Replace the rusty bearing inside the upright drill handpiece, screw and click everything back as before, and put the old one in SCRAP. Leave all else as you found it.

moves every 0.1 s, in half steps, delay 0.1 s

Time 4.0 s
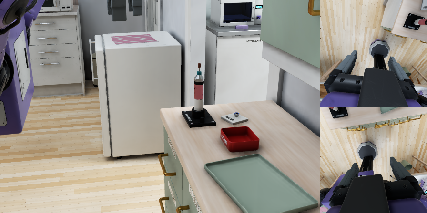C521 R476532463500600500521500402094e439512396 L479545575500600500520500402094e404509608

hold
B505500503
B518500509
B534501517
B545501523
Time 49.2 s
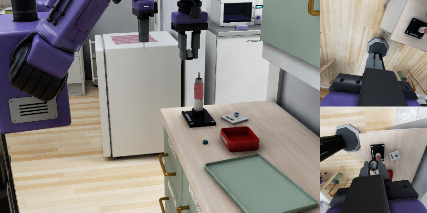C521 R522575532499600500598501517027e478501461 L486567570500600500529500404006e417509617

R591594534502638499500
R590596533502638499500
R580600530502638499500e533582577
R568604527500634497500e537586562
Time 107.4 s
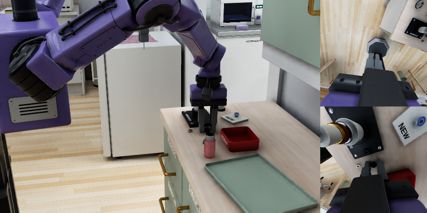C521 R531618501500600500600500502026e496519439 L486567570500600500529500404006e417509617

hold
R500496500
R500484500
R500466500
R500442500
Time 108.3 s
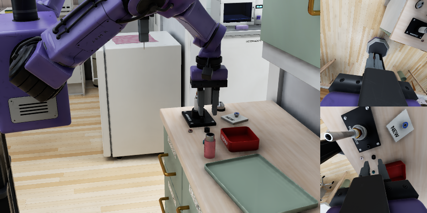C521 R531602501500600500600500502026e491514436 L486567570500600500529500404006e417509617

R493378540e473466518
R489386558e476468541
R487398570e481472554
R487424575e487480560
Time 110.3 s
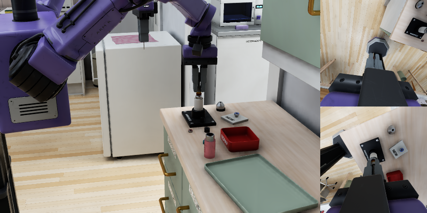C521 R527595523500600500600500501010e490510454 L486567570500600500529500404006e417509617

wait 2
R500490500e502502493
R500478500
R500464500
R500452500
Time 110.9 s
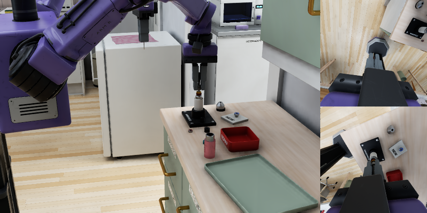C521 R527593523500600500600500501010e490511453 L486567570500600500529500404006e417509617

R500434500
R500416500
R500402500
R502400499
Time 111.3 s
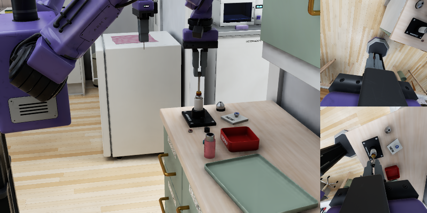C521 R527581523500600500600500501011e487507452 L486567570500600500529500404006e417509617

R505416494
R509442486
R516482478e505504484
R523520470
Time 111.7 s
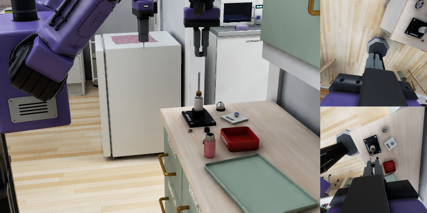C521 R528568521500600500600500501010e483504451 L485567570500600500529500404006e417509617

R528562461
R533594455
R535614451
R535618451
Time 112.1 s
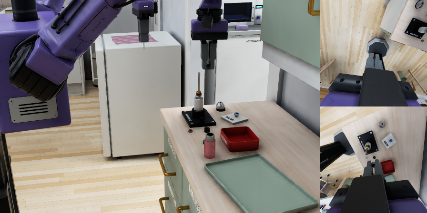C521 R533579515500600500600500501010e487507447 L486567570500600500529500404006e417509617

R534620452e536546475
R532620456e537550479
R527616462500498500500
R523606468
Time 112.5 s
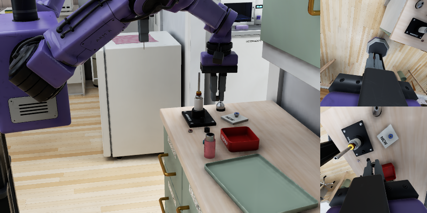C521 R539600507500600500600500501010e493515443 L486567570500600500529500404006e417509617

R516590478
R511572484
R505552494
R502534496
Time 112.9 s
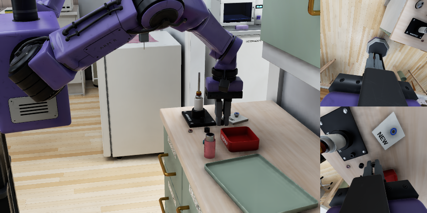C521 R542615503499600500600501502010e497522443 L486567570500600500529500404006e417509617

hold
R500506500
hold
hold
R500502500500500500512
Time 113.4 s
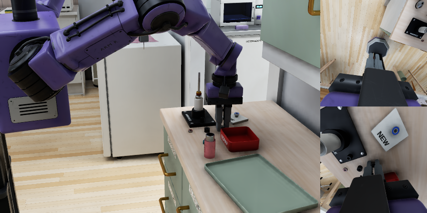C521 R542618503500600500600500502010e499523443 L485567570500600500529500404006e417509617

hold
hold
hold
R500490500
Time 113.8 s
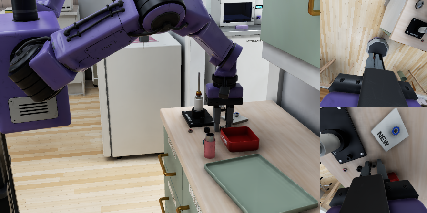C521 R542618503500600500600500502022e499523443 L486567570500600500529500404006e417509617

R500476500
R498454501
R498432501e484476485
R495410506e479468486
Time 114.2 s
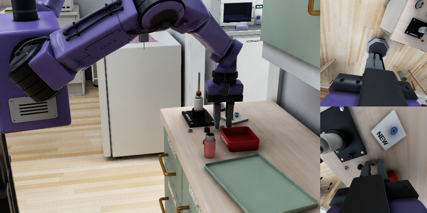C521 R542615503500600500600500502022e498522443 L486567570500600500529500404006e417509617

R490392513e473460490
R481380524500500500504e467454503
R471378537e465454514
R461384552
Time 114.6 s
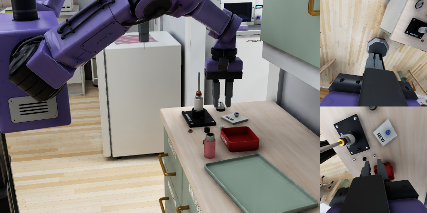C521 R541598505500600500600500502027e493515441 L486567569500600500529500404006e417509617

R453390563
R451408567
R454436562
R461472552
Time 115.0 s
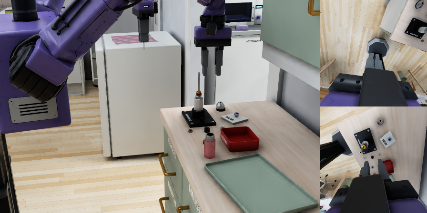C521 R534578514500600500600500502026e487507446 L486567570500600500529500404006e417509617

R472508539
R480546527
R490580513e522520509
R496594505e526526505
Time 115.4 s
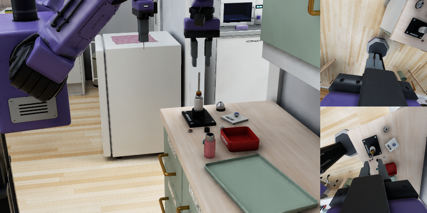C521 R528577522500600500600500502026e485506452 L485567570500600500529500404006e417509617

R500588500e525526504
R500570500e519522506
R499552498
R498532501
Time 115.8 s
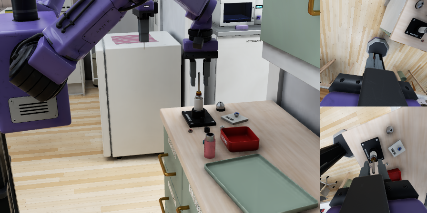C521 R527592523500600500600500502026e490510453 L486567570500600500529500404006e417509617

R500516500
hold
hold
R499500498500500500474
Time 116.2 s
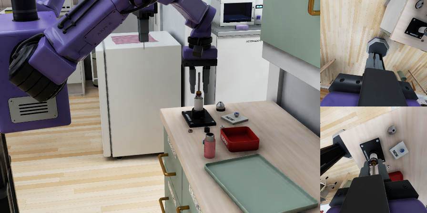C521 R527596523500600500600500502026e491512453 L486567570500600500529500404006e417509617

hold
hold
hold
hold
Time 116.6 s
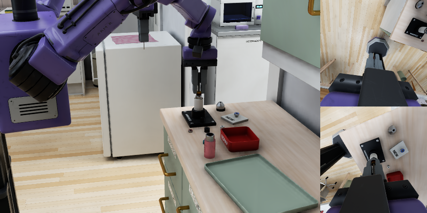C521 R527596523500600500600500502012e491511453 L486567570500600500529500404006e417509617

hold
R500490500
R500480500
R500464500
R500452500
R500434500
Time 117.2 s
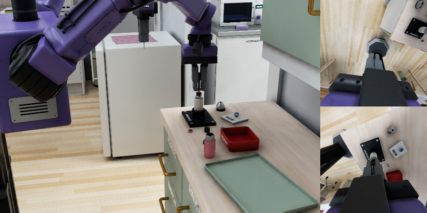C521 R527594523500600500600500502012e490510453 L486567570500600500529500404006e417509617

R500420500
R499410498
R499410496
R499426488e484484485
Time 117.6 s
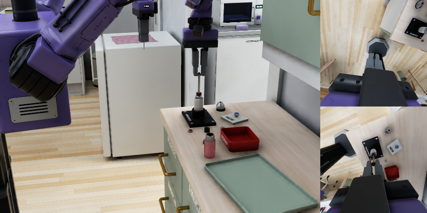C521 R527581523500600500600500502012e486507452 L486567570500600500529500404006e417509617

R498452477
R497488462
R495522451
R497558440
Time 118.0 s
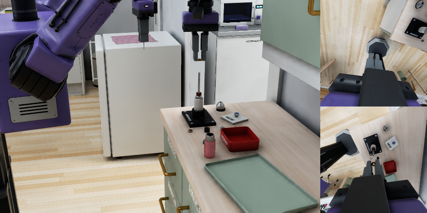C521 R527571519500600500600500502012e484504448 L485567570500600500529500404006e417509617

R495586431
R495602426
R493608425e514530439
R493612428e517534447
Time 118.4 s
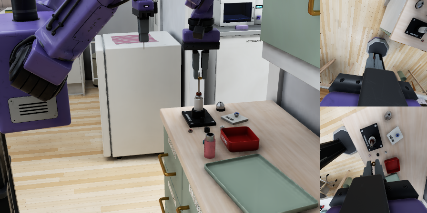C521 R526584508500600500600500502012e485506439 L485567570500600500529500404006e417509617

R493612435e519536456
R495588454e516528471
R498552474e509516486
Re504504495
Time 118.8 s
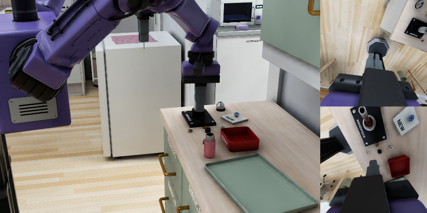C521 R525603497500600500600500502000e488512431 L486567569500600500529500404006e417509617

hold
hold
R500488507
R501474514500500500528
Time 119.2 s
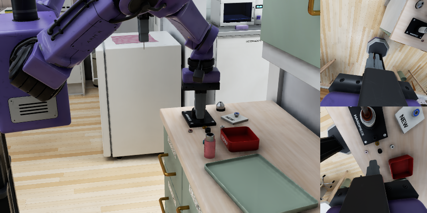C521 R525605496500600500600500502000e488512430 L485567570500600500529500404006e417509617

R503456528
R502442539
R503424550
R503410560
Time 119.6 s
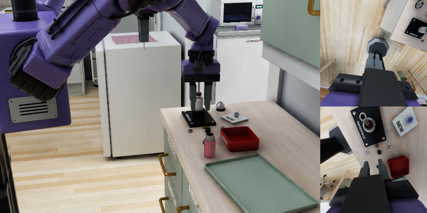C521 R526599499500600500600500502028e487510433 L486567570500600500529500404006e417509617

R505402566e488478547
R505402569e490480550
R504408565e491484552
R503422560
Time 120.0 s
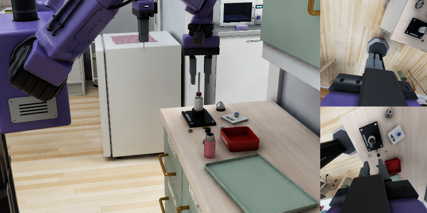C521 R526583510500600500600500502028e485506441 L485567570500600500529500404006e417509617

R503450553
R503478543
R503506530
R503522520
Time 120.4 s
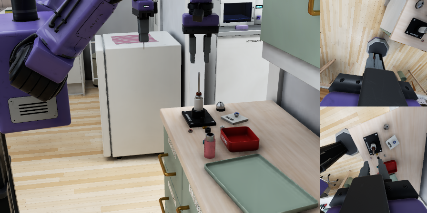C521 R527572520500600500600500502028e484504449 L485567570500600500529500404006e417509617

R501534512
R501536504
R500526500
R500514500
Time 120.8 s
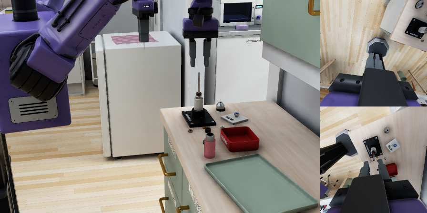C521 R527577523500600500600500502028e485506452 L486567570500600500529500404006e417509617

hold
hold
hold
R500508500
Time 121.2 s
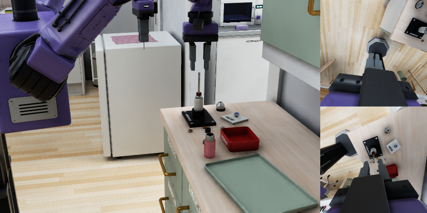C521 R527579523500600500600500502028e486506452 L486567570500600500529500404006e417509617

R499520498
R499536498
R500546500
R500558500
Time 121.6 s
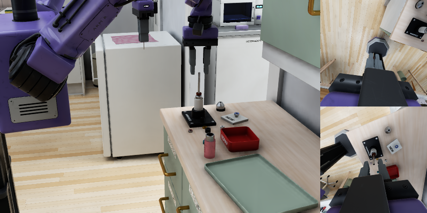C521 R527583523500600500600500502028e486507452 L485567570500600500529500404006e417509617

R500566500e521522504
R500564500e520522503
R500554500e518520504
R500540500
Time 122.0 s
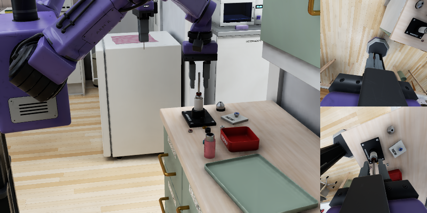C521 R527594523500600500600500502028e489510453 L486567570500600500529500404006e417509617

R499528498
hold
R500506500
hold
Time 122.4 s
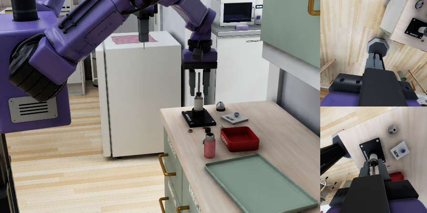C521 R527598523500600500600500502028e491512454 L486567570500600500529500404006e417509617

R500500500500500500472
hold
hold
hold
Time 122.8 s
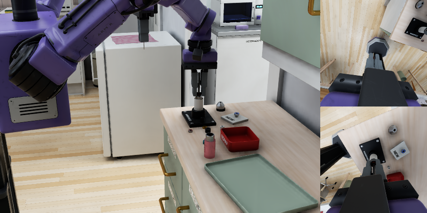C521 R527598523500600500600500502014e491512454 L486567570500600500529500404006e417509617

R500498500
R500494500
R500488500
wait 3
R500486500502452499500
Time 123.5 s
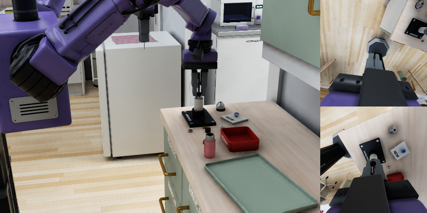C521 R527598523499600500600501502014e491512454 L486567570500600500529500404006e417509617

R500486500502402499500
R500486500502364499500e531540464
R498486501502354499500e533548465
R500486500502352499500e532550469
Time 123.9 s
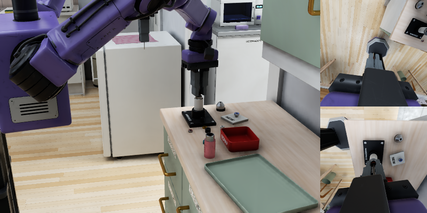C521 R527598523499600500589501545014e494516450 L486567570500600500529500404006e417509617

R500488500502350499500e527548472
R498488501502350499500e525548476
R500490500500366497500e521542482
R500490500499450498500e507514492
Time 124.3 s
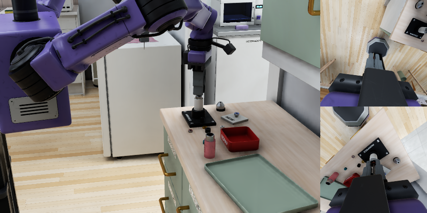C521 R527597523499600500521500598014e499525445 L486567570500600500529500404006e417509617

R500490500500544500500e491482504
R500490500500614500500e478458514
R497490500500642500500e473448520
R497490500499650498500e468444527
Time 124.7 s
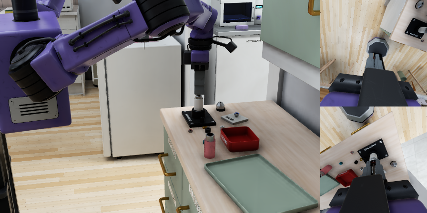C521 R528597523499600500521500598014e499525445 L486567570500600500529500404006e417509617

R497490500500652500500e464444529
R498490501500650500500e463446533
R498490501500650500500e462448536
R498490501500650500500e459450539
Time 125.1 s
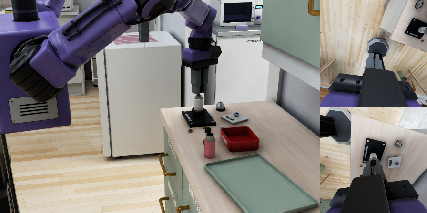C521 R527597523500600500589500545014e494516450 L486567570500600500529500404006e417509617

R498490501500650500500e457454543
R498490501500650500500e454458545
R498490501500650500500e452462549
R501490502500650500500e450464550
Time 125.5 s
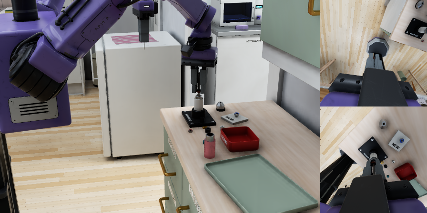C521 R527596523500600500591500458014e487508457 L486567570500600500529500404006e417509617

R501490502500650500500e450468553
R501490502499650498500e450474553
R501490502499642498500
R501490502499600498500
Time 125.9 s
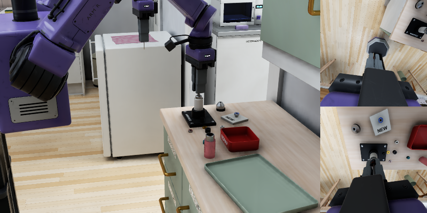C521 R527596523499600500524500403014e479502466 L486567570500600500529500404006e417509617

R500490500502552499500
hold
hold
hold
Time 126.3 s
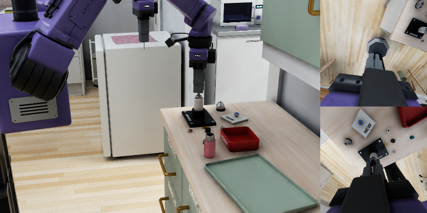C521 R527596523500600500480500402014e474501471 L486567570500600500529500404006e417509617

R500492500499450498500
R500490500499400498500
R500490500500362500500
R500490500500352500500
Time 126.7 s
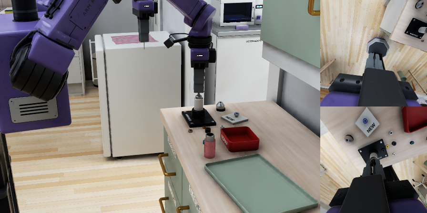C521 R527596523500600500503500400014e476501468 L486567570500600500529500404006e417509617

R500490500500348500500e550528440
R500490500500348500500
R501490502500348500500
R501492502503348500500
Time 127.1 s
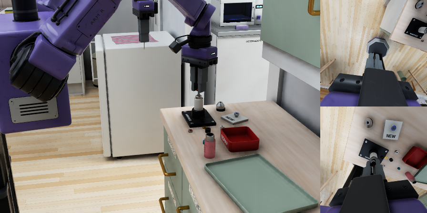C521 R527595523500600499579500439014e484506459 L486567570500600500529500404006e417509617

R501492502503348500500e544544452
R501492502502348499500e543546455
R498492501502348499500e540548460
R498492501502348499500e536550465
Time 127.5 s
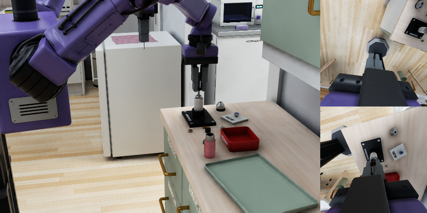C521 R527595523500600500597500523014e492513452 L486567569500600500529500404006e417509617

R498492501500348500500e532552469
R498492501500366500500
R498494501500448500500
R498494501502544499500
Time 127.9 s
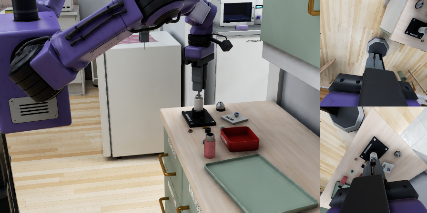C521 R527594523500600499544501590014e498521446 L486567570500600500529500404006e417509617

R498494501502614499500e478460517
R498492501500642500500
R498492501500648500500
R498492501500648500500e461452535
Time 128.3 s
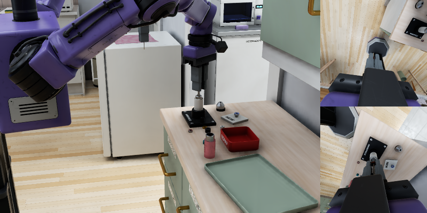C521 R527594523500600500578500563014e495517448 L486567569500600500529500404006e417509617

R498492501500650500500e459454536
R498492501500650500500e457458540
R498492501500650500500e455458544
R498492501500650500500
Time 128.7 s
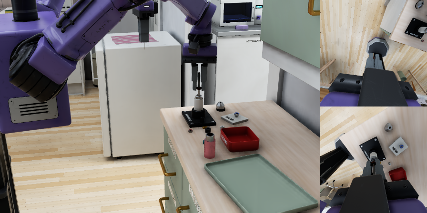C521 R527594523500600500598500479014e488509455 L486567569500600500529500404006e417509617

R498492501500650500500
R501492502500650500500
R501492502500648500500
R501492502499632498500e458482547
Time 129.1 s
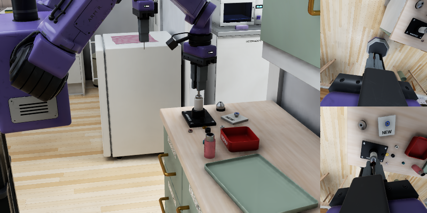C521 R527594523499600500545500411014e480503463 L486567570500600500529500404006e417509617

R500492500499550498500
R500492500500456497500
R500492500502386499500
R500492500501358502500
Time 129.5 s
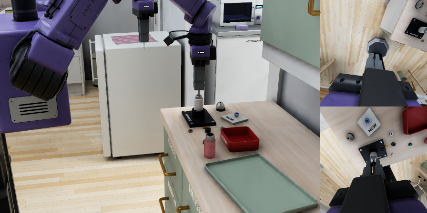C521 R527594523500600499506499400014e476501468 L486567570500600500529500404006e417509617

R500492500500348500500
R500492500500348500500e549534443
R501492502502348499500e549538445
R501492502500350500500e549544448
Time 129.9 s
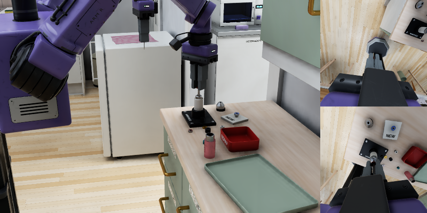C521 R527593523500600500579500439014e484505459 L486567570500600500529500404006e417509617

R501492502502350499500
R501492502502350499500
R498492501502350499500
R498492501500350500500e535550466
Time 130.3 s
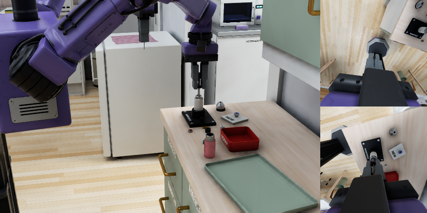C521 R527593523500600500597500524014e492512451 L486567570500600500529500404006e417509617

R498492501500350500500e534552469
R498492501500350500500e532554473
R498492501501350502500e529552476
R498492501502350499500e526550481
